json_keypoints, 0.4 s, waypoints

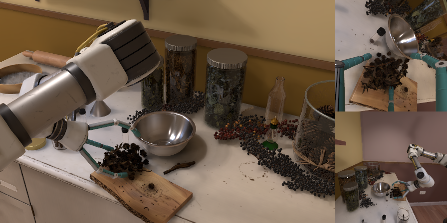R 514 -20 960, 75 -21 -62, 3 -93 36, 120, tips 0 -66 199, 57 33 199, -57 33 199. Camera 51 -722 1622, 57 63 -53, 74 -67 0
{"arm": {"points": [424.0, 5.0, 1035.0, 512.0, 44.9, 935.2, 516.8, -85.7, 985.4], "thumb": [0.0, -66.4, 199.2], "index": [57.5, 33.2, 199.4], "middle": [-57.5, 33.2, 199.4]}}

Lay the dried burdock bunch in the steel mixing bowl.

{"arm": {"points": [423.9, -8.9, 1032.7, 507.0, 34.6, 936.2, 528.4, -76.4, 981.5], "thumb": [0.0, -56.0, 199.2], "index": [49.1, 28.3, 199.3], "middle": [-49.1, 28.3, 199.3]}}
